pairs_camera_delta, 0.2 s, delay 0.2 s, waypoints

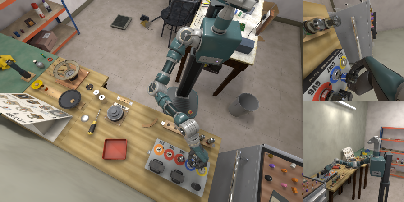R 223 327 706, -26 87 42, 92 36 -17, 21, tips 15 25 124, 24 61 126, 6 61 125, -10 43 56, -22 42 51. Base. Camera 891, 1 -44 -90

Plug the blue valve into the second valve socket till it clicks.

position x=+0 y=+4 z=+5 rotation rx=+0.1 ry=-1.3 rz=-2.7 grip=-14 thumb thumb_x=+1 thumb_y=+14 thumb_z=-3 index index_x=-2 index_y=-8 index_z=-3 middle middle_x=-1 middle_y=-6 middle_z=-3 ring ring_x=+0 ring_y=+0 ring_z=+0 little little_x=+0 little_y=+0 little_z=+0 | base forward=-1 left=-1 turn_left=+0.0
